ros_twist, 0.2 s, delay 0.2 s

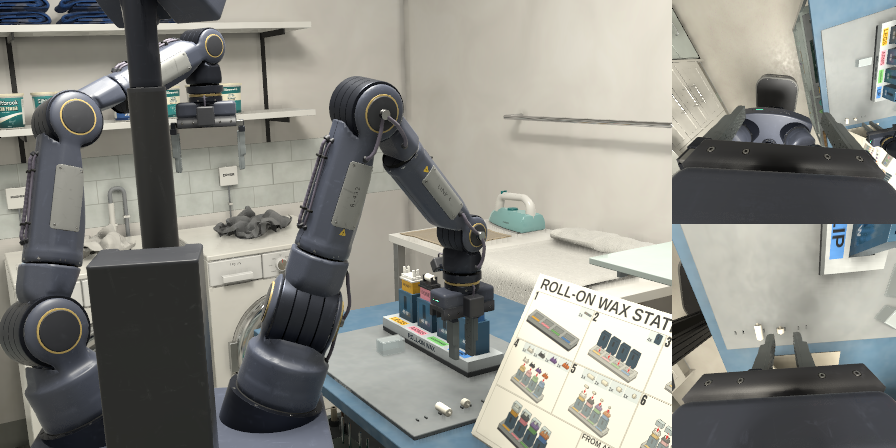R 177 -498 111, 1 0 -100, 35 -94 0, 26. L 373 -55 457, 0 0 -100, 0 -100 0, 110. Base. Camera -1096 -148 622, 98 -10 -20, -11 -99 -4

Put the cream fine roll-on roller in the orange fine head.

right_twist: {linear: {x: -0.019, y: -0.001, z: -0.105}, angular: {x: 0.00, y: 0.00, z: 0.00}}
right_gripper: {position: 0.026}
left_twist: {linear: {x: 0.000, y: 0.000, z: 0.000}, angular: {x: 0.00, y: 0.00, z: 0.00}}
left_gripper: {position: 0.110}
cmd_vel: {linear: {x: 0.000, y: 0.000}, angular: {z: 0.00}}
